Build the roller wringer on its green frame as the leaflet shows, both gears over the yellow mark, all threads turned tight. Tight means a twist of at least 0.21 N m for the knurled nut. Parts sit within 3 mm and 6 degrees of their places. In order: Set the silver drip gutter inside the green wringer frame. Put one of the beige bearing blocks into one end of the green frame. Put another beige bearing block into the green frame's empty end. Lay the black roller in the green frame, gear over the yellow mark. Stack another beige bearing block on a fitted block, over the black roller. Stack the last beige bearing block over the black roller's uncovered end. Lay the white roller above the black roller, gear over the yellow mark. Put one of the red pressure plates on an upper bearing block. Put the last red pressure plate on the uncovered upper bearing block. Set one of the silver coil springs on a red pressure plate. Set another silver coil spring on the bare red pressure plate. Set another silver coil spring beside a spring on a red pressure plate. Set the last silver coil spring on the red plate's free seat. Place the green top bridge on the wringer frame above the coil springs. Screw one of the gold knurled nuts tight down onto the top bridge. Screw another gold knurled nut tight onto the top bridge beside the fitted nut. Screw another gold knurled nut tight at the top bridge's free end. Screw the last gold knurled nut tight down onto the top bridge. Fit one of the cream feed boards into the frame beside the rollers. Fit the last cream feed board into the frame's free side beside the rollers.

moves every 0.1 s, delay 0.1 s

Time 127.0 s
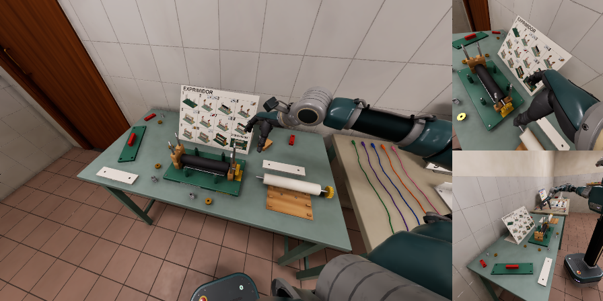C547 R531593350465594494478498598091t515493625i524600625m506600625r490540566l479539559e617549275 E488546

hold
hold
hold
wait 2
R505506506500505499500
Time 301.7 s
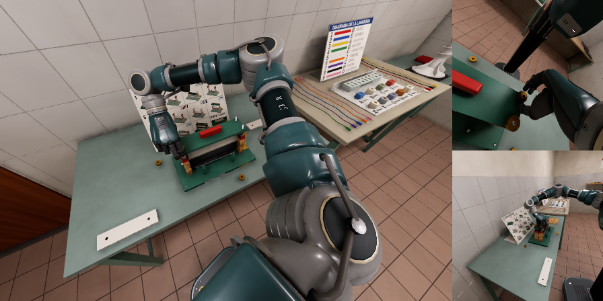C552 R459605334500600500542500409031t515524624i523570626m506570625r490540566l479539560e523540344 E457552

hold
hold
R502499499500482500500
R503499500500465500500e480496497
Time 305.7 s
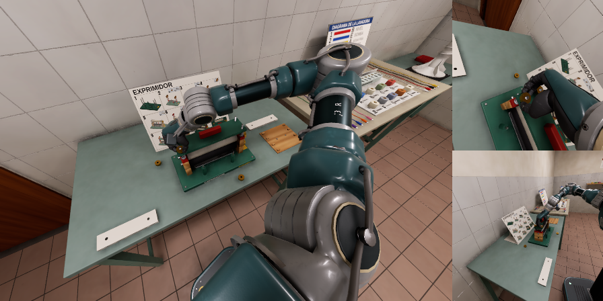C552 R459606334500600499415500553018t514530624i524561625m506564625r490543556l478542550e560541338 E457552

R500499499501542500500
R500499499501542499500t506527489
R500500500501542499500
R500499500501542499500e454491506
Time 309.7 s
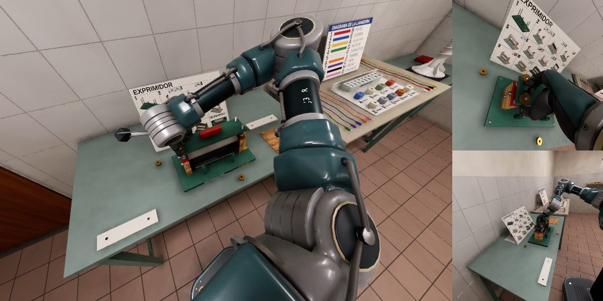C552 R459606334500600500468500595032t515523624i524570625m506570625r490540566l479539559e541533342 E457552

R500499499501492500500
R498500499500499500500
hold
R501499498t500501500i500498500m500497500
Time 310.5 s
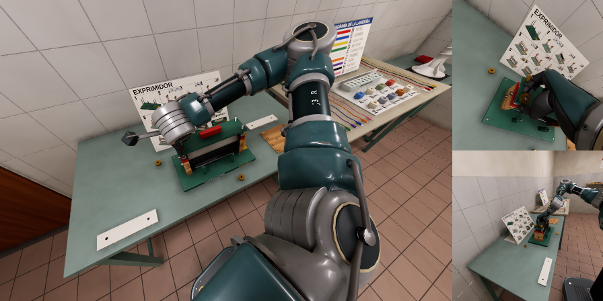C552 R459605334500600500462500592025t515525624i524566625m506565625r490540566l479539559e543534341 E457552

Rt500499500m500495500
R500500499500504501500i500496500m500500499
R500500499499521500500t501500500i500501500m500499499e478494501
R500500498499534500500t501513498i499496499m500494498r500500499l500500499
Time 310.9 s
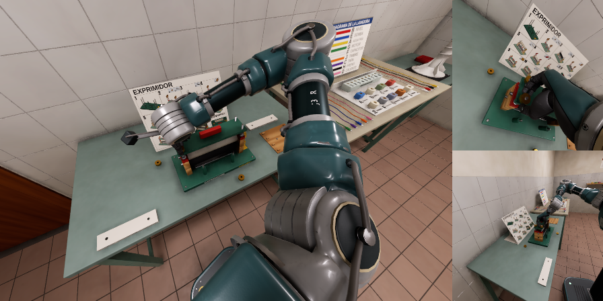C552 R459605334499600499474501597024t515524624i524563625m506564625r490540566l479539559e539533342 E457552

R499499497501524500500t502524493i498491497m499489496r500500497l501500497
Rt503529490i498487496m499485494
R501499499500501500500m499484493r500500497
Rt502518494i499491497m499486494r500500497l501500498
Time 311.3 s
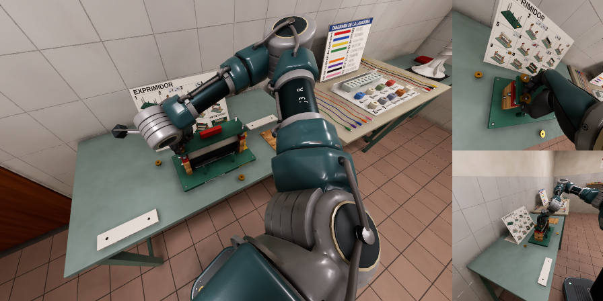C552 R459605334499600500495500600018t515529624i523561625m506563625r490540563l479539556e533532342 E457552

R500499499500503499500t502521493m499485494l500500498
R501500499500513499500t503524491i498490496m499484493r500500497l500500498
R501500498500520499500t503527490i498488496m500483493r500500497l500500498
R501500498500515499500i498489496l500501498
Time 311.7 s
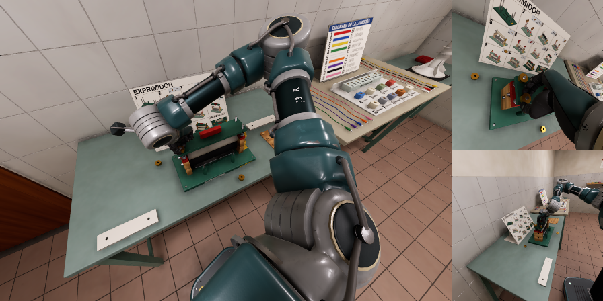C552 R459606334500600500514500599018t512529624i524560624m507564626r490540559l479539554e528532342 E457552

Rt506527490m499482492r500501498l500501498
Rt508527490r500501498
hold
R502500498500503500500t509529488m498480490r499501499l500501499
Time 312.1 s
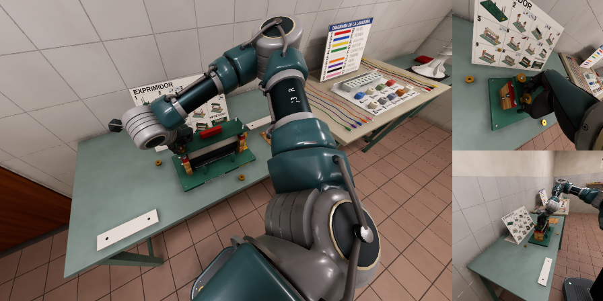C552 R459606334500600500516500599018t512529624i524560624m507564626r490541557l479540552e527532342 E457552

R503500498500515500500t509531488i498489496e489499499
R503500497500524500500r500501499
R502499497500518499500t509531487i497488495r500501499l500501499
hold
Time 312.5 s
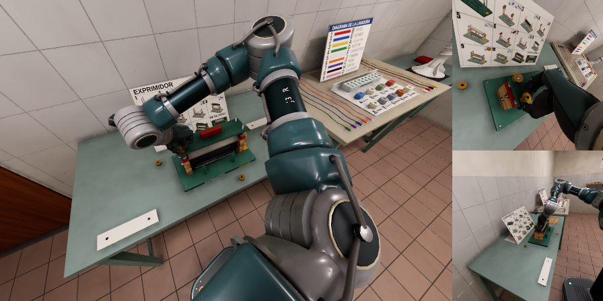C552 R460606334499600500538500592016t510531623i525560624m504563625r490542556l478541551e522532341 E457552

Rt513529488m501480490r500501499
R503499497500501500500
hold
hold
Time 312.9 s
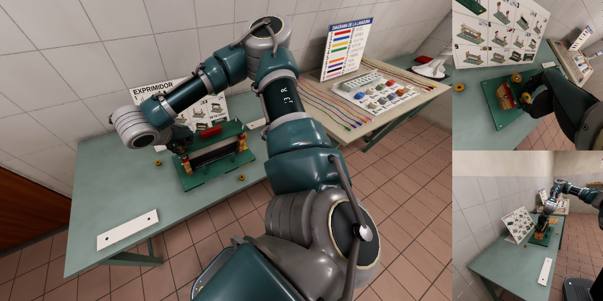C552 R460606334499600500539500592017t512530624i525561625m509563625r490543556l478542551e522532341 E457552

R501499498t509522493i497489497m497486494
R499496499t501507499i500496499m498496499
R499489498t498500500i501499500m499501501
R499481498t498499499i500500499m501503500
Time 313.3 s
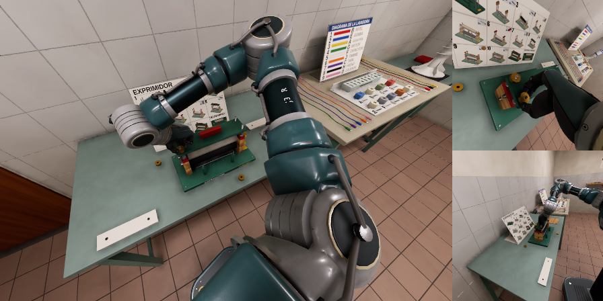C552 R460603334500600500540500592018t512529624i526563625m508563626r490543556l478542551e522531341 E457552

R499480498t499499499i500500499m501503499
R500487499t501494500i500506500m500507499r500499502l500499501
R500494499t502492501i499509501m499508500r500498506l501498505
R500498499t503494501r500499505l500498504
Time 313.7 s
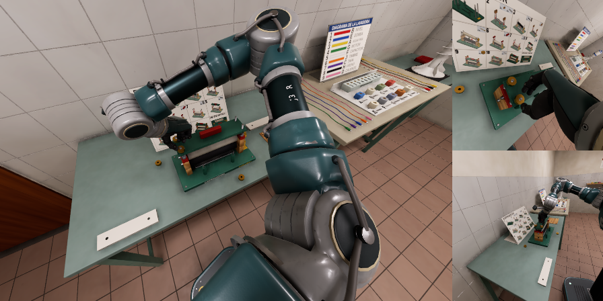C552 R460598334500600500540500592028t512525624i525567625m508569625r490542558l478541552e523529341 E457552

Rm499504500r500498504l501498506
Ri499502500m499501500r500499505
R498500499t501498500i499502500m499501500r500499505l501499504
R486500500500497500500t501494500i499507500m499506500r500501503e490497498
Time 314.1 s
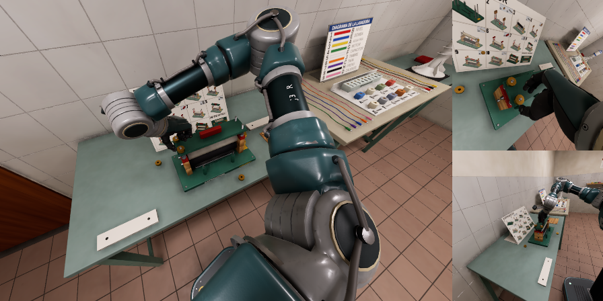C552 R459598334500600500540500592036t515521624i524572625m507572625r490540564l479539558e523529341 E457552

R472501502500493500500r500500502
R457506503501491500500t500495500i500505500m500505500
R450515504501491500500
R455531508500493500500
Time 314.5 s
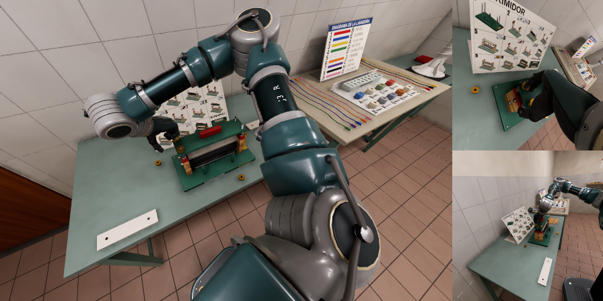C552 R440603337500600500528500596048t515515624i523578625m506578625r490540566l479539559e510530339 E457552

R465544514500496501500e469525498
R470550518500498501500e471528497
R471549517e473530496
R474546515501498501500e475531495
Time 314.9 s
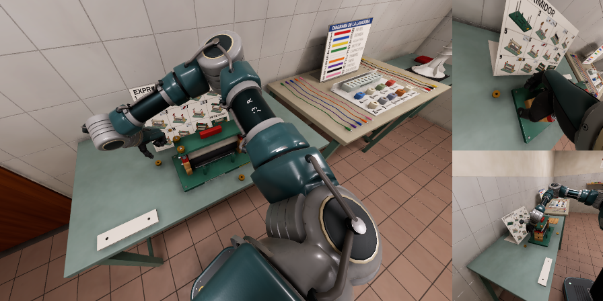C552 R428621343500600499525501597048t515515624i524578625m506578625r490540566l479539559e496541337 E457552

R477542514e478530494
R482535510e481524493
R488529507
R494520503
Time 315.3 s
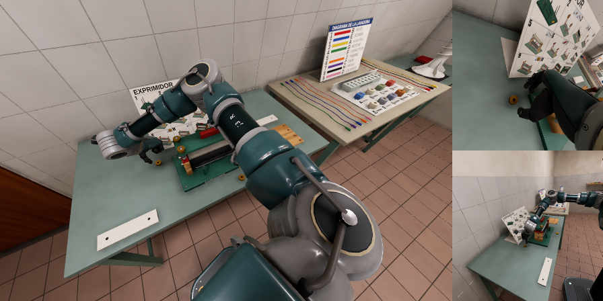C552 R420638348500600500524500597048t515515624i524578625m506578625r490540566l479539559e488552335 E457552

R499512501500499500500
R500505499
R500501499
hold
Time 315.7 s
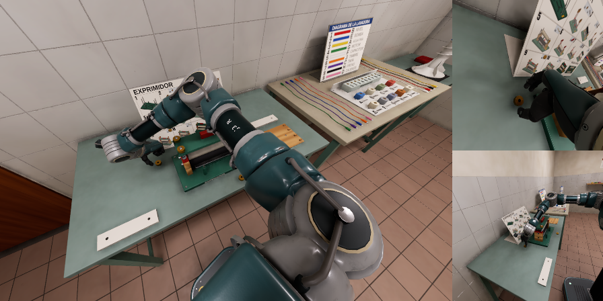C552 R420641348500600500523500597048t515515624i524578625m506578625r490540566l479539559e488554334 E457552

hold
R501508499t500507500i500495500m500495500
R501516499
R501518498i500495500m500495500
R500514498t500504500i500495500m500495500
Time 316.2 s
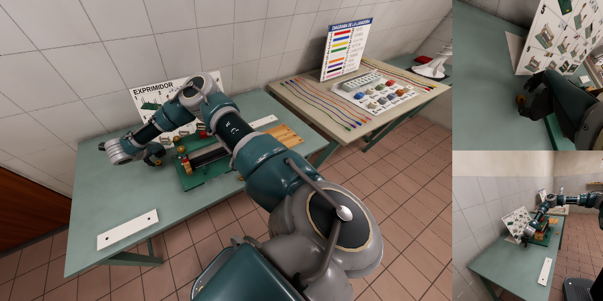C552 R420646348500600500523500597037t515521624i524574625m506574625r490540566l479539559e487558334 E457552

R501511499t500504500i500495500m500495500
R501507499i500495500m500495500
R500503499t500504500i500495500m500495500
Rt500504500i500495500m500495500
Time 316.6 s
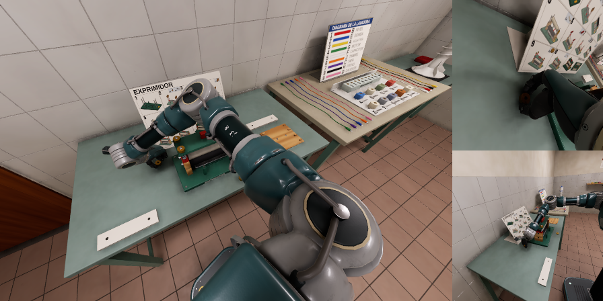C552 R420650348500600500523500597028t515525624i524568625m506568625r490540566l479539559e486560333 E457552

Rt500504500i500495500m500495500
Rt500505500i500495500m500495500
Rt499500500i500495500m500501500
Rt500503499i500499499m500499499
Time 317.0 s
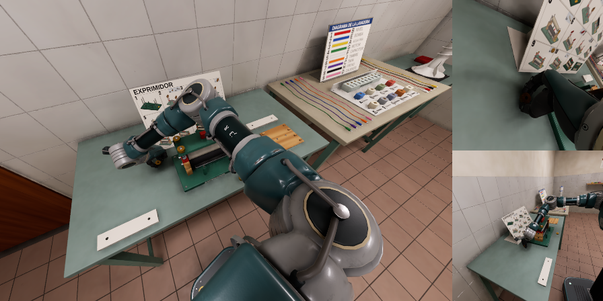C552 R420650348500600500523500597022t515527625i524563626m506564626r490540566l479539559e486560333 E457552

R501499498t501510497i499497498m500496498r500501498l500501499
R501497498t502516496i499495498m500493498r500500497l501500497
R500491499t501512497i499495499m500494498
R500486499r500500497l501500497
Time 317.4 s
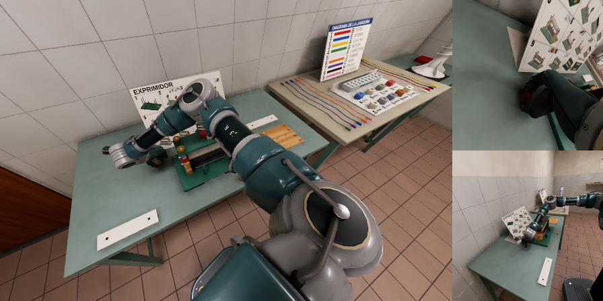C552 R420647348500600500523500597020t515529624i524563625m507565625r491540563l479539557e487559334 E457552

R500486499r500500497l500500497e501491501
R499490499i499494498e500494500
R499495498t501511497r500500497l500500498e498496499
Rm499493497l500501498e498499499
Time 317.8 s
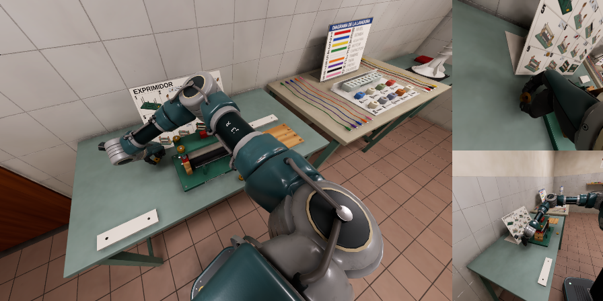C552 R420644348500600500523500597020t515529624i524563625m507564625r491540560l479539554e487556334 E457552

Rr499500497
Rr499501498l500501498
R501497500t501512497m500494498
R506490503500494500500
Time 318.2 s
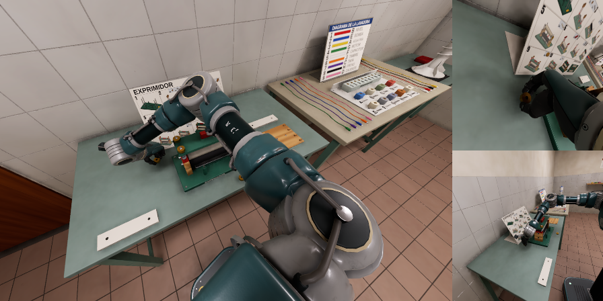C552 R420644349500600500523500597019t515529624i523563625m506564625r490540558l479540552e487556334 E457552

R513481508500486500500t501513497r500501499l500501499
R521470514500479500500m500493498
R525462518500473500500i499494498r500501499e551469517
R527457519500470500500t501514496r500501499l500501500e559468514
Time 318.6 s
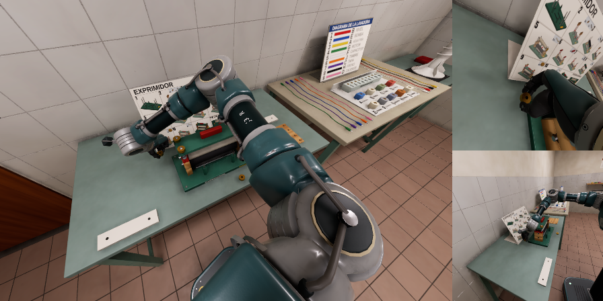C552 R428632354500600500493500600019t515529624i523563625m506564625r490541557l478541551e504545341 E457552

R529457519500470500500t502515495i499493498m500492497r500502499e563472509
R530459518500469500500e569486506
R532463517500469499500e571498502
R536467517500469499500t501515496
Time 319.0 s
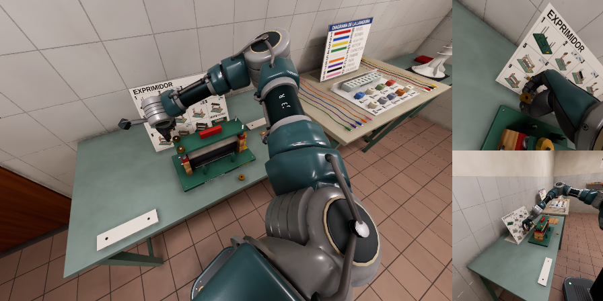C552 R441614363500600500449500586019t516529624i524563625m507564625r490543556l478542551e532538343 E457552

R540471515501469500500
R543477513500470500500
R544483511500471499500
R546488510501472499500
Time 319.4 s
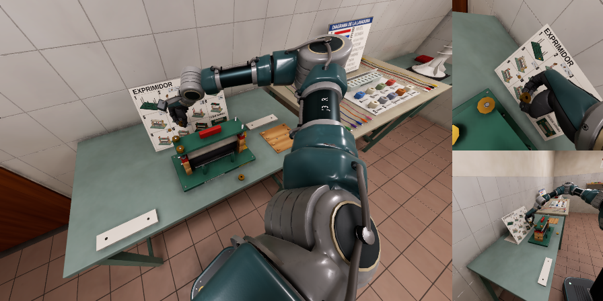C552 R461603370500600501414500552019t516529624i524563625m507564625r490543556l478542551e559540338 E457552

R549492508501472500500
R553494507500471500500
R555496507500470499500
R554495506501469499500
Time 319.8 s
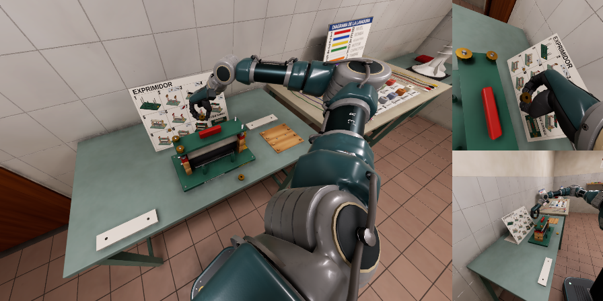C552 R481601374500600502402499517019t516529624i524563625m507564625r490543556l478542551e576549330 E457552

R552493505501468500500
R547491503500469500500
R540490501500472499500
R531491500500476499500
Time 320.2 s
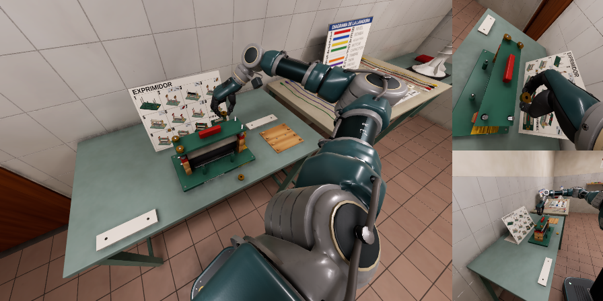C552 R501598376498600503403498474019t516529624i524563625m507564625r490543556l478542551e582552327 E457552

R524493500500480499500
R517498500500486498500
R509504499500492498500
R503506498
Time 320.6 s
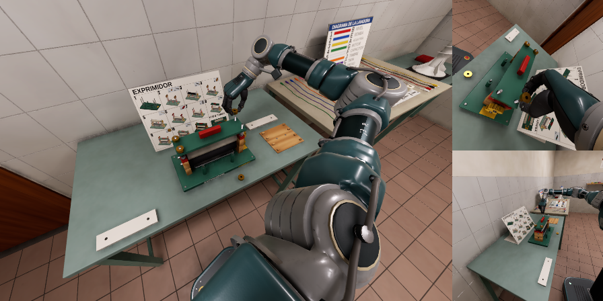C552 R509597377498600502411499454019t516529624i524563625m507564625r490543556l478542551e581552327 E457552

R501503498500499499500
hold
hold
R500501499500500501500
R501504499501500502500
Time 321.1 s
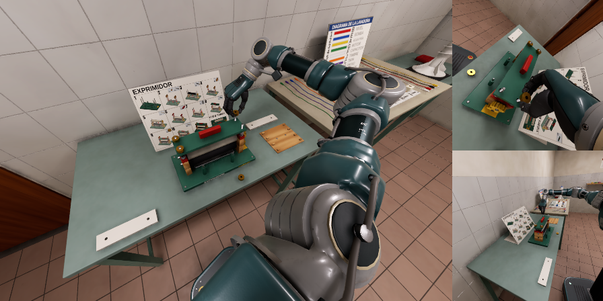C552 R510598377499600502412500453019t516529624i524563625m507564625r490543556l478542551e581552327 E457552

R501505499
R500504498
hold
hold
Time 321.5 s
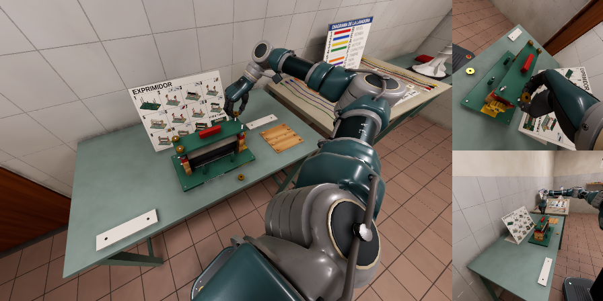C552 R510601377497600503412499453019t516529624i524563625m507564625r490543556l478542551e581552327 E457552

hold
R500504498
R500508498
R500508498
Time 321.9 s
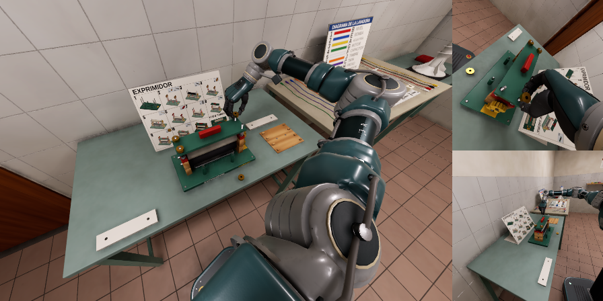C552 R510602377497600503412499453019t516529624i524563625m507564625r490543556l478542551e581553327 E457552

R500505499500503500500
R500503498500519500500
R500501498501536500500t500515496m499491496
R500500498501545500500
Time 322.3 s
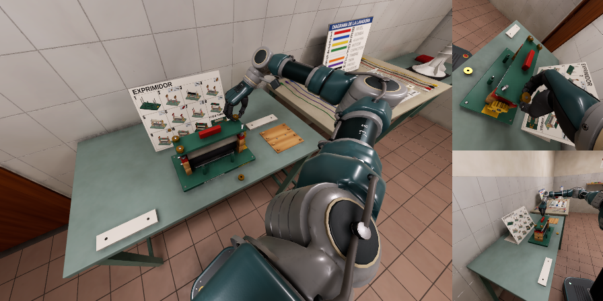C552 R510604377498600503404499471019t515529624i524562625m507564625r490543556l478542551e587555322 E457552

R500500499500547500500
R500500499500545500500
R500500499500542501500
R500499499501529501500
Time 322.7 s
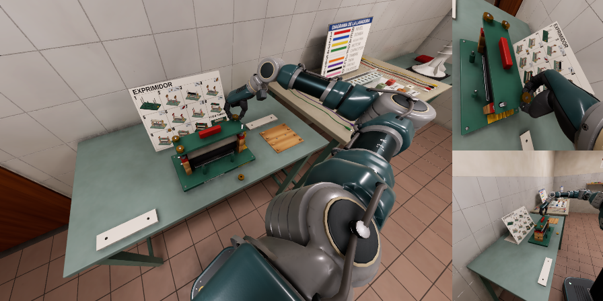C552 R510604377500600504407499536019t515529624i524562625m506564625r490543556l478542551e595559314 E457552

R500499499e502504496
R500499499500503500500e500504499
R500499499
hold
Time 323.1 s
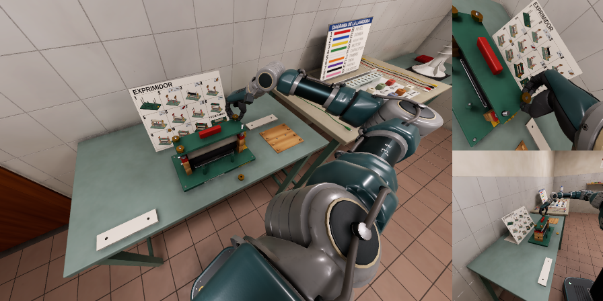C552 R509605377500600504415498553019t515529624i524562625m506564625r490543556l478542551e595560313 E457552

R499500499t501513497i499495499m500493497
R493502500498500500500t501505499i500498500m500497499
R485504500496500500500t500499500i500501500m500501500
R480505502
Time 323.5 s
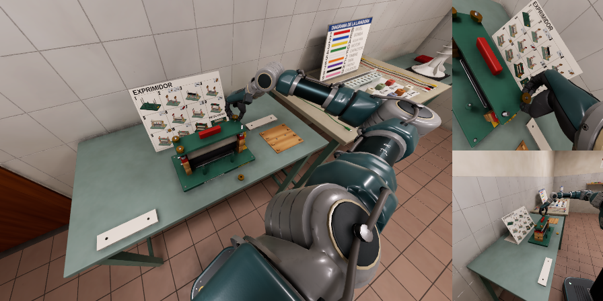C552 R508605378500600502415499553021t514526625i523561625m506562624r490543556l478542551e593559316 E457552

R480503504499499501500t501502499i500504500m500504501
R484500508t501507499i500504500m500504500
R489500513t498508498i500506500m500505500
R496500515t495510498m500504500r500499502l500500503
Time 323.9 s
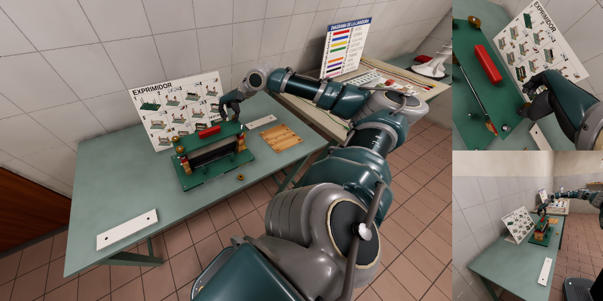C552 R501606380500600500415500553035t521516626i523565625m506567625r490543556l478542551e589556321 E457552

R504500514t494507498i500504500r500498506l501498505
R512500510t491504499r500498504l501497505
R516501503t491499500m500501500r500498506l501498504
R516501495t493495501r500499505l500500502
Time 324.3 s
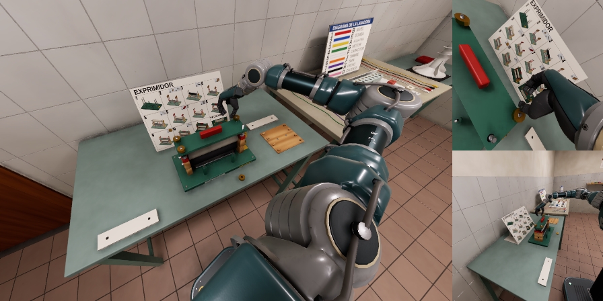C552 R504606384500600500415499553023t516531622i524570625m506570625r490541561l479540556e590556320 E457552

R513500488t496492502l500500502
R507500484t499490502l500500502
R501500484t502491502r500500501
R494499486t505493501
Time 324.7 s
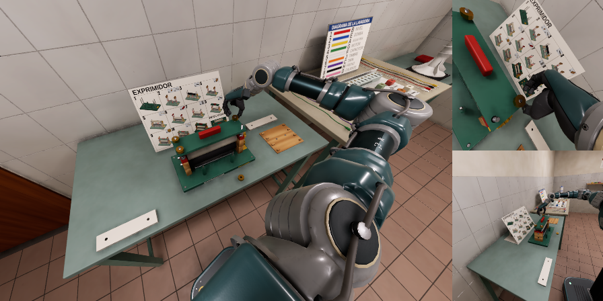C552 R508606380500600501415499553032t507523624i524570625m506570625r490540565l478539559e592558316 E457552

R489499489t507496501
R486499495t507501500
R485499501t507505500
R486499507t506509500
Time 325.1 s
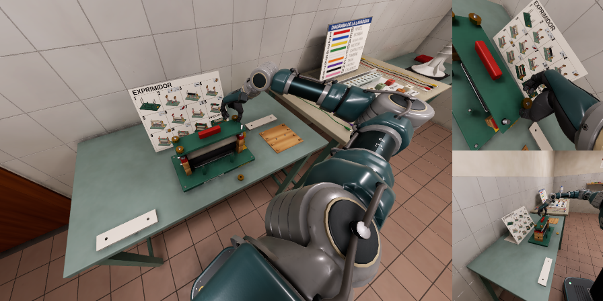C552 R504606378500600500415500552043t513513625i524570625m506570625r490540566l478539559e590557318 E457552

R490499511t503513499
R496499514t498516499
R503499515t495516498
R510500510t493510498
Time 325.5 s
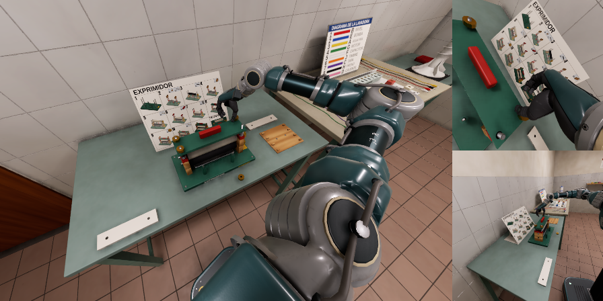C552 R501606382500600500415500553032t524523624i524570625m506570625r490540566l478539559e588556322 E457552

R515500504t491504499
R517500497t491498500
R514501490t492492502
R509501485t495488503
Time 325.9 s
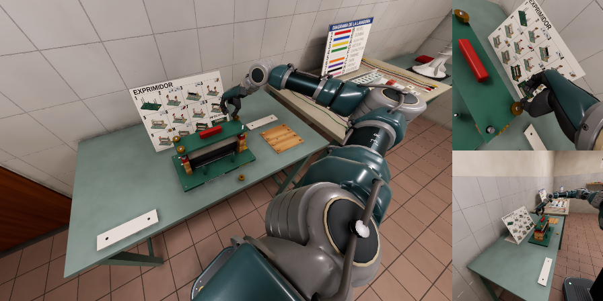C552 R506606384499600501415499553018t514537621i524570625m506570625r490540566l478539559e591557318 E457552

R503501483t499485503
R495500484t503486503
R488499487t507490502
R485499494t510495501
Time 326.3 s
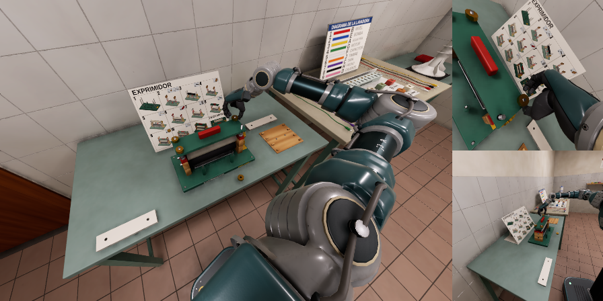C552 R506606378500600500415499553036t506520624i524570625m506570625r490540566l478539559e592558316 E457552

R484499500t510501500
R487499507t509507500
R490499511t505512500
R496499513t500516499
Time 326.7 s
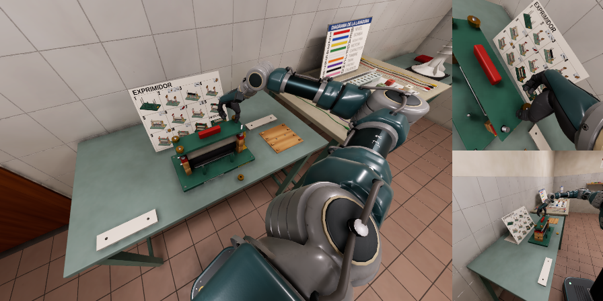C552 R501606380500600500415500552046t521509625i524570625m506570625r490540566l478539559e589556321 E457552

R503500514t497518499
R510500511t492516498
R515500507t487513498
R517501500t485504499
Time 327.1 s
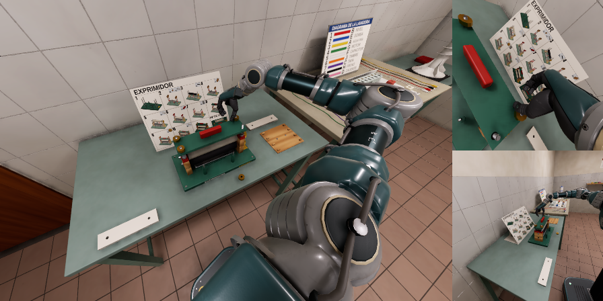C552 R503606384499600500415499553024t527531623i524570625m506570625r490540566l478539559e590556321 E457552

R515501492t487495501
R510501485t490489502
R504501482t495484504e507506491
R496501484t500482504e502504496
